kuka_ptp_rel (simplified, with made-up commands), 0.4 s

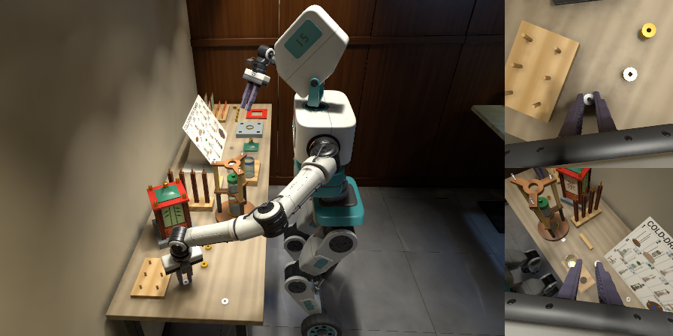R joints 124 86 -84 127 -64 89 3, 360 -279 367, 36 35 -87, 71 -71 0, 28. L joints 78 58 -99 64 -77 63 -57, 537 433 16, 10 -18 -98, -86 -50 0, 21. Torso joints 338. Base. Camera 215 1249 1060, 7 -83 -56, -100 -6 -3

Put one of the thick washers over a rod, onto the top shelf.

R: PTP_REL {A1 0.01, A2 0.06, A3 0.01, A4 0.03, A5 0.02, A6 0.01, A7 -0.02}
L: PTP_REL {A1 3.77, A2 1.92, A3 0.67, A4 4.46, A5 -1.27, A6 3.97, A7 1.49}
L: GRIP(8.8)
